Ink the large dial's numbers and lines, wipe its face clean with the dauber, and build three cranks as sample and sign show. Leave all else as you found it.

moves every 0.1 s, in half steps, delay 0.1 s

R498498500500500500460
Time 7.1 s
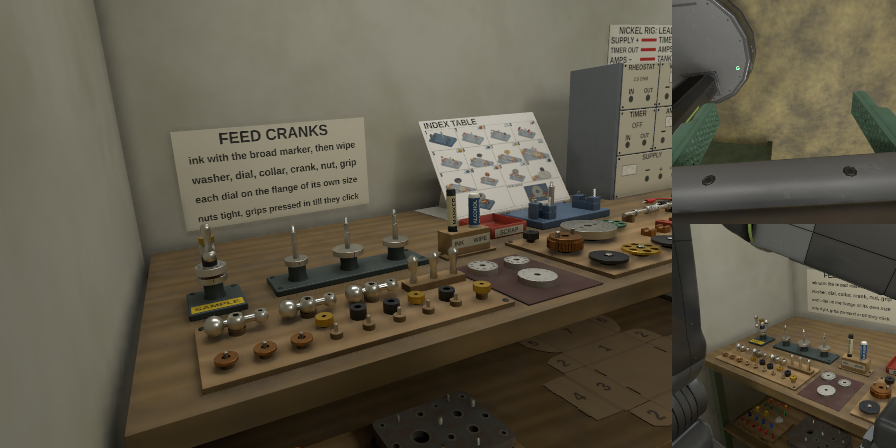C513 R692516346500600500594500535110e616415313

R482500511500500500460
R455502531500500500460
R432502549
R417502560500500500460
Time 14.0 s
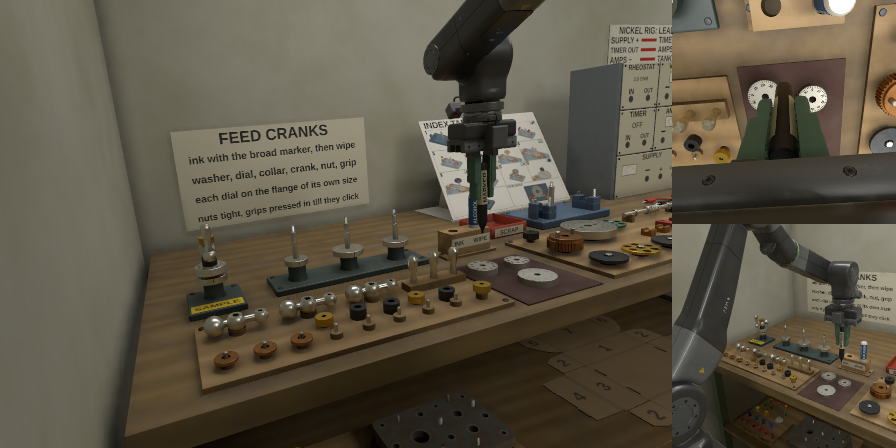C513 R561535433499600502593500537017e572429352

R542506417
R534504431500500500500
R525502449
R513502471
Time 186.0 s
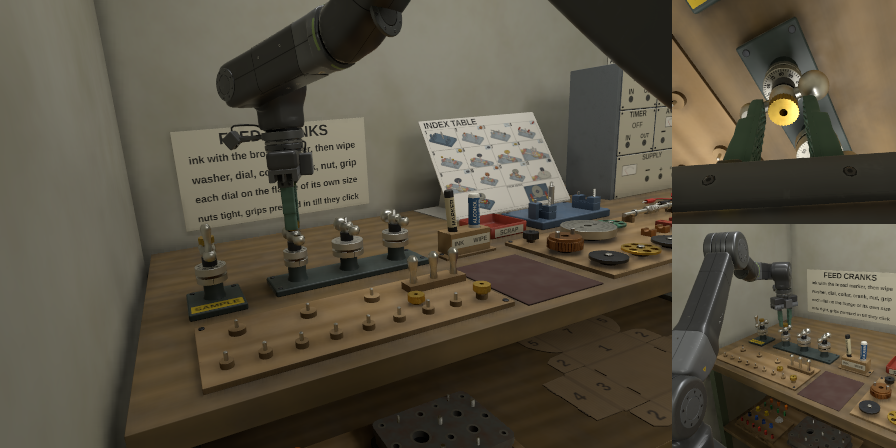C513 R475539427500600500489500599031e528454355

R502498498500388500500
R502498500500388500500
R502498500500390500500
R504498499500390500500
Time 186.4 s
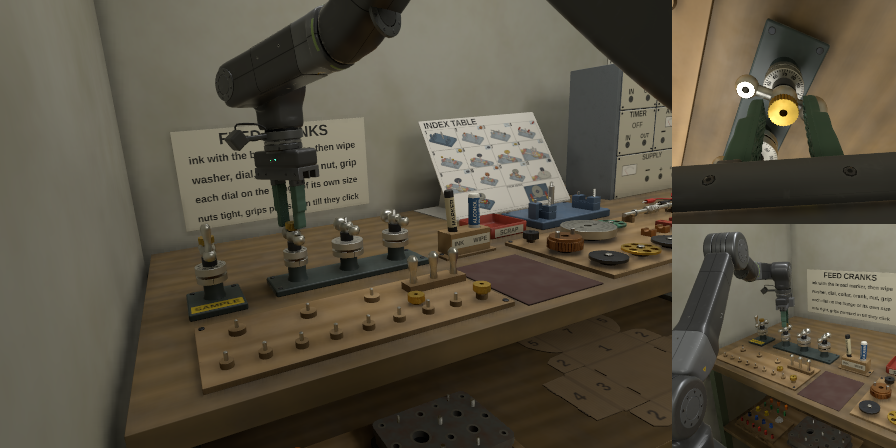C513 R475539427500600500419500559031e528454355

R504498497500388500500
R504498497500388502500
R502498500500390502500
R502496500500398500500
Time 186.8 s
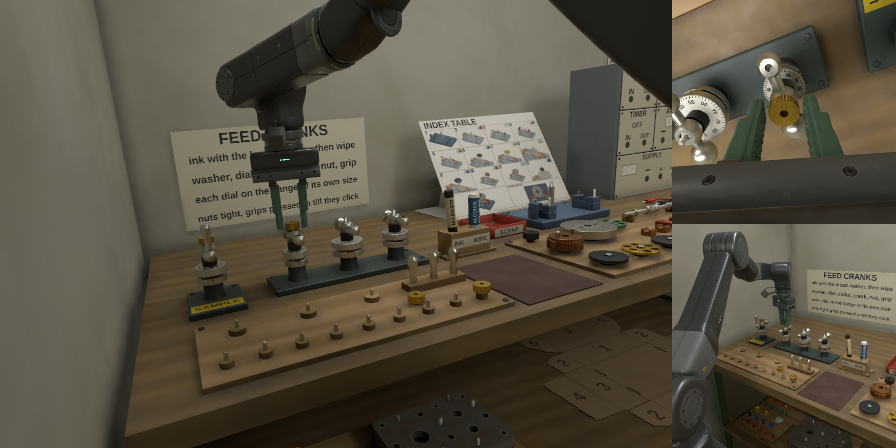C513 R475539427500600500402500479031e528454355

R502498500500436500500
R502498498500476500500
hold
R502498500500500500483
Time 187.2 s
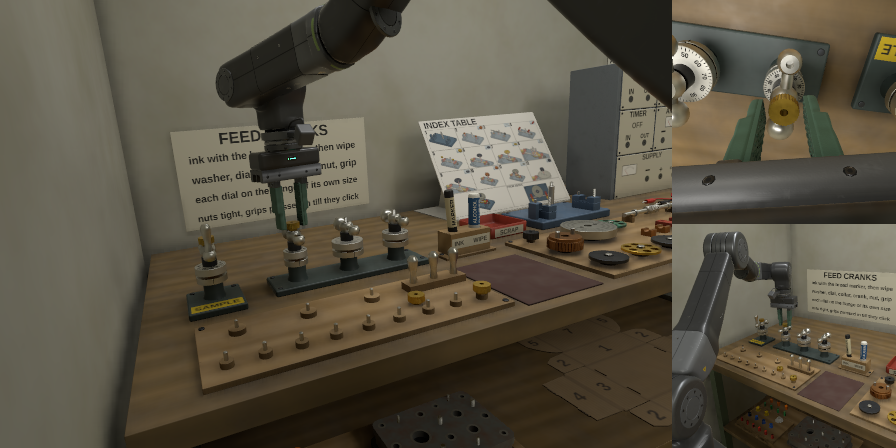C513 R475539427500600500418500443031e528454355

R504498499
hold
hold
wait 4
R502498500500546500500
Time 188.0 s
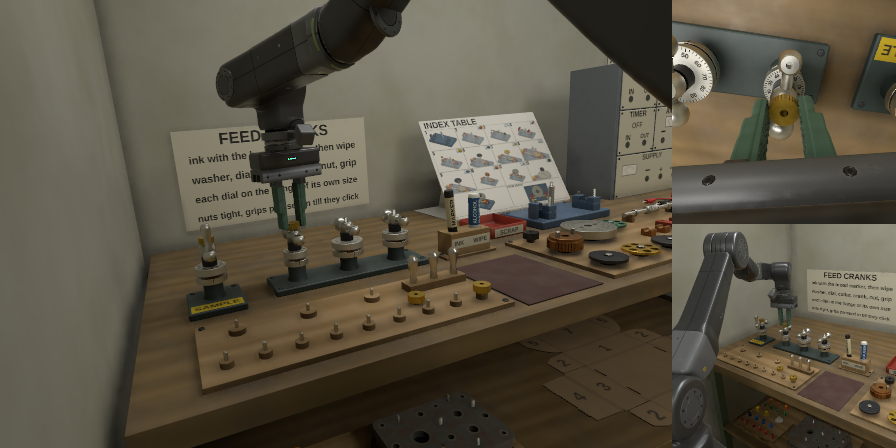C513 R475539427500600500418500443024e528454355

R502498500500594500500
R502498500500610500500
R502498500500610500500
R502498500500610500500
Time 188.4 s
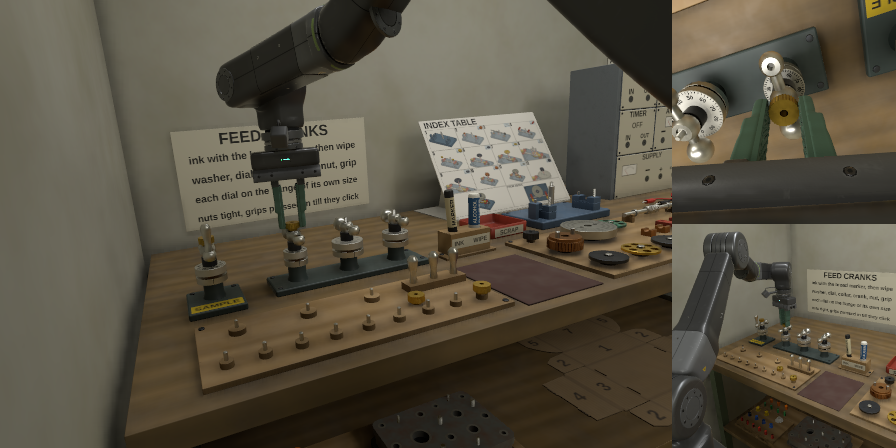C513 R475539427500600500400500495024e528454355

R502498500500612500500
R502498500500612500500
R502498500500610500500
R502498500500610500500
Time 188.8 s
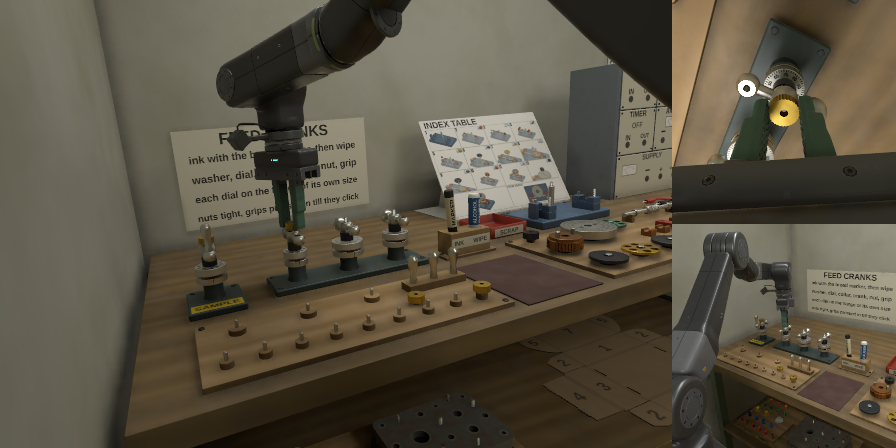C513 R475539427500600500429500570024e528454355

R502498500500612500500
R504498499500612500500
R504498499500612500500
R504498499500612500500
